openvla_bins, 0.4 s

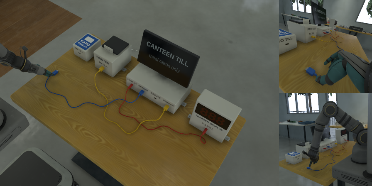R -480 -107 1457, 25 13 96, 86 43 -28, 27, tips 13 12 104, 13 66 106, 6 37 62. Base. Camera 1913, 4 -60 -80

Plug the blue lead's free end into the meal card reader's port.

135 126 156 127 143 147 55 128 133 127 128 123 128 128 128 128 128 128 128
